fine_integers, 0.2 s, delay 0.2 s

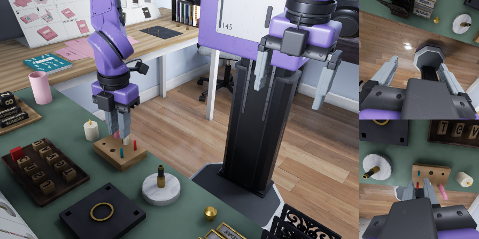R 551 -92 113, 0 0 -100, 21 -98 0, 23. L 442 243 291, 0 0 -100, 0 -100 0, 94. Base. Camera 925 370 528, -67 -50 -55, -61 79 3
55083,-9162,11316,31215,3268,48,2282,44219,24253,29083,-31414,-23,-23,9400,0,0,0

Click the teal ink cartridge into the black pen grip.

55122,-9190,5309,31219,3265,55,1982,44255,24264,29059,-31414,-23,-20,9400,-6,1,-3
